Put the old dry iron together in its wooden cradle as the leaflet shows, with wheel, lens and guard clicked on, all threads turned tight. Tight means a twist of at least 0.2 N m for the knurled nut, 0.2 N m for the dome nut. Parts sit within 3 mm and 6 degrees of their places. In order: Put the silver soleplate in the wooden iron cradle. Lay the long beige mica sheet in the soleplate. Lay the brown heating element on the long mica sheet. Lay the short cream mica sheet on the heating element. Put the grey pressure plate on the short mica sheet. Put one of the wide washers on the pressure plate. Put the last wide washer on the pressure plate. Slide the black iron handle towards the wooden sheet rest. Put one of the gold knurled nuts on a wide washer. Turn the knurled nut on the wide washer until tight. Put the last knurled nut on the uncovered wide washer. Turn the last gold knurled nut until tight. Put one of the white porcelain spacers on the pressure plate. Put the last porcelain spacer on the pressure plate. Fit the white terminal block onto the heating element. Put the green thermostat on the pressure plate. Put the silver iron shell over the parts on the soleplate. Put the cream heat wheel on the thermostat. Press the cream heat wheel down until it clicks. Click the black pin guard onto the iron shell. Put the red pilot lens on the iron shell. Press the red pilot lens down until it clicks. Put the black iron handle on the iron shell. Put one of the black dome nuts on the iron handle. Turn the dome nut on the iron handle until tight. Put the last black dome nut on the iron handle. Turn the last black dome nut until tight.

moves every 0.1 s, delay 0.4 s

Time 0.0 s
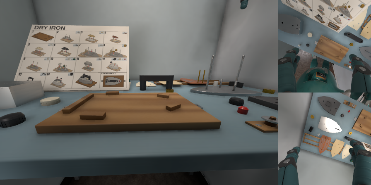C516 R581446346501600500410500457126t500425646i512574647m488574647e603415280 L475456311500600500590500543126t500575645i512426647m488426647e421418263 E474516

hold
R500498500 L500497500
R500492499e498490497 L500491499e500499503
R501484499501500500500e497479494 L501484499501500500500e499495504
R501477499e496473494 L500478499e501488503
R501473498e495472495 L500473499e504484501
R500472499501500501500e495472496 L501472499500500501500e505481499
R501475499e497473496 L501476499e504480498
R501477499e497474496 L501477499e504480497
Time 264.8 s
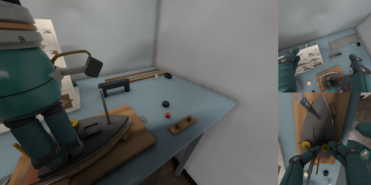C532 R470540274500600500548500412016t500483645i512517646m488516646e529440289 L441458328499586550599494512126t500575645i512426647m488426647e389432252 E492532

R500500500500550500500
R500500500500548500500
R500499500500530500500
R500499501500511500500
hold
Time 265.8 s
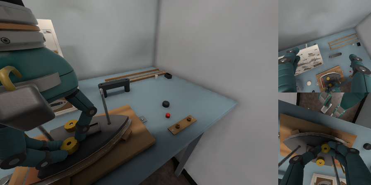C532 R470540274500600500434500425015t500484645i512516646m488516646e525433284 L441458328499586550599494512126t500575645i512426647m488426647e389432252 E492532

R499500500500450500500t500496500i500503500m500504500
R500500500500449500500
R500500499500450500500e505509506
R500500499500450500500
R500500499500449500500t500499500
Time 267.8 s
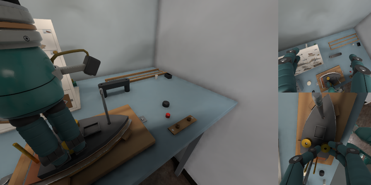C532 R470540274500600500563500422018t500482646i512517647m488517647e530442290 L441458328499586550599494512126t500575645i512426647m488426647e389432252 E492532

R501500500500551500500m500493498
R500500500500551500500
R500499500500547500500i500492497m500493497
R500499500500529500500
R500500500500510500500t500510496
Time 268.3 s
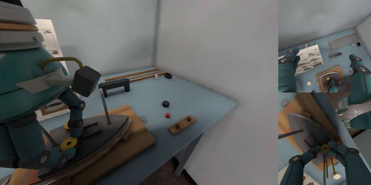C532 R470540274500600500473500404016t500483645i512516647m488517646e527436286 L441458328499586550599494512126t500575645i512426647m488426647e389432252 E492532

hold
Rm500493498
R500499500500499500500t500508497i500494498m500494498
R499499500500496500500t500503499i500498499m500498499
R499499500500490500500t500499500i500501500m500501500
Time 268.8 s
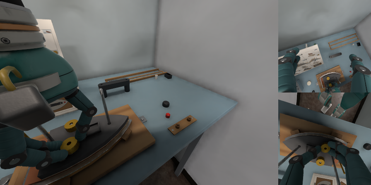C532 R470540274500600500434500425016t500483645i512516646m488517646e525433284 L441458328499586550599494512126t500575645i512426647m488426647e389432252 E492532

R499499500500473500500t500498500i500502500m500502500
R499500500500458501500t500497500i500503500m500503500e506508506
R500501500500451501500m500502500
R500500500500449500500
R500501500500449500500t500499500m500501500
R499500500500449500500t500499500
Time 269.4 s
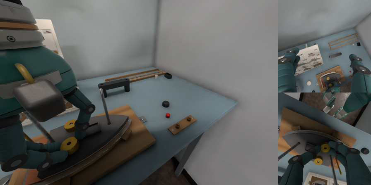C532 R470540274500600500459500409020t500481645i512519647m488518646e527436286 L441458328499586550599494512126t500575645i512426647m488426647e389432252 E492532

R499500499500450500500
R499500499500454500500m500501500
R500500500500470500500
hold
hold
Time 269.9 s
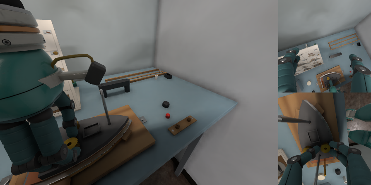C532 R469541274500600500550499414024t500479646i512520647m488520646e530442290 L441458328499586550599494512126t500575645i512426647m488426647e389433252 E492532

hold
R500500500501500501500t500505500i500495500m500496500
hold
R500500500500504500500t500505500i500495500m500496500
R500500500500511500500t500501500i500499500m500496500
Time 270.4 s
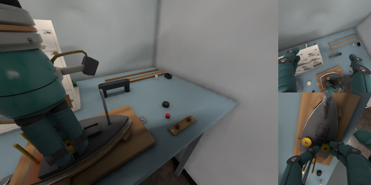C532 R469541274501600500577499436025t500479646i512520647m488521646e531444290 L441458328499586550599494512126t500575645i512426647m488426647e389433252 E492532

R500500500500526500500t500504498i500497498m500498499e496492496
R500500500500542500500t500508497i500494498m500495498
R500500500500549500500t500511495i500492497m500492497
R501500500499550500500t500510496
R500500500499551500500
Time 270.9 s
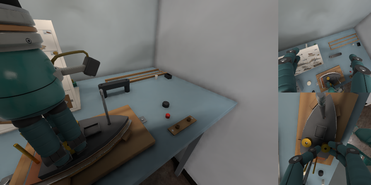C532 R470541274500600500568500427018t500482646i512517647m488518647e530442290 L441458328499586550599494512126t500575645i512426647m488426647e389433252 E492532

R500499500500551499500i500493498
R500499500500550499500e491486490
R500500500500547500500
R500499500500530500500
hold
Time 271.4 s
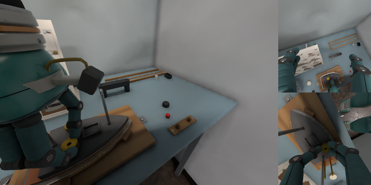C532 R470541274500600500483500401014t500484645i512515646m488516646e527437286 L441458328499586550599494512126t500575645i512426647m488426647e389433252 E492532

hold
hold
R499499501500496501500t500505499i500496499m500497499
R499499501500490501500t500501500i500499500m500499500
R499499501500474500500t500499500i500501500m500502500
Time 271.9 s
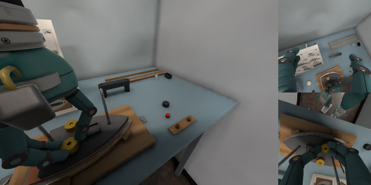C532 R470540273501600500434500425014t500484645i512515646m488516646e525433284 L441458328499586550599494512126t500575645i512426647m488426647e389432252 E492532

R499500500501458500500t500497500i500503500m500503500
R499500500500451501500t500497499m500503499
R499500500500449500500m500502500
R499500500500449500500i500501499
R500500499500450500500
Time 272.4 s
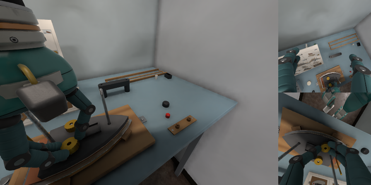C532 R470540274500600500458500409018t500483645i512517647m488517646e527436286 L441458328499586550599494512126t500575645i512426647m488426647e389432252 E492532

R500501499500449500500
R500501499500453500500t500499500i500501500
R499500500500471500500t500499501
R500500500500489500500t500499501
Rt500499501m500501501
